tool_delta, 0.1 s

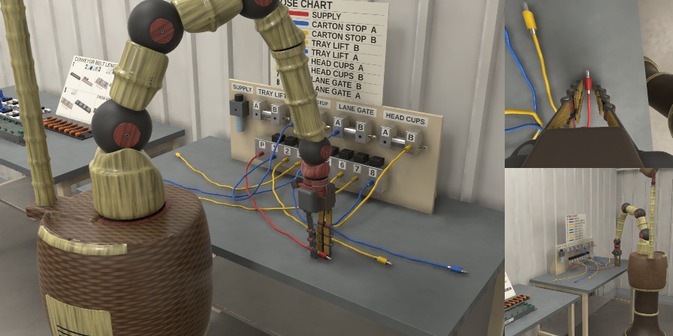R 162 783 1322, 5 100 -7, -78 0 -63, 25. Base. Camera 805, -1 38 92, 100 2 0

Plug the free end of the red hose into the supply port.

R499501502499501500475 B500500500
